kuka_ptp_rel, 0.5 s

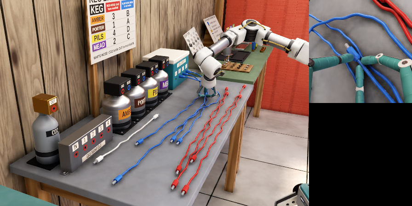R joints 128 37 -125 87 -99 102 136, 631 -369 15, -4 -66 -75, 4 75 -67, 14, tips 0 -22 199, 8 3 196, -8 3 196. Torso joints 157. Base. Camera 898 1311 643, 1 -93 -37, -100 -1 0

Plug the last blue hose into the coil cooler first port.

PTP_REL {A1 5.25, A2 3.38, A3 -0.22, A4 7.21, A5 -3.95, A6 -0.95, A7 -6.75}
GRIP(0.0)
